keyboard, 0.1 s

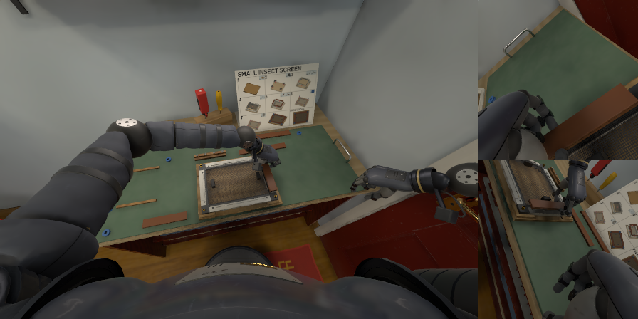R 406 499 213, 0 100 0, -78 0 62, 14, tips 15 26 124, 16 68 125, 6 43 74, -10 40 66, -21 39 60. L 113 583 362, -5 100 0, -98 -5 -19, 15, tips 17 -26 107, 17 -67 108, 6 -45 63, -10 -43 56, -22 -42 51. Base. Head 0 55. Camera 1456, 0 82 57, 100 0 0

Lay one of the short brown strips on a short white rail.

L> x15
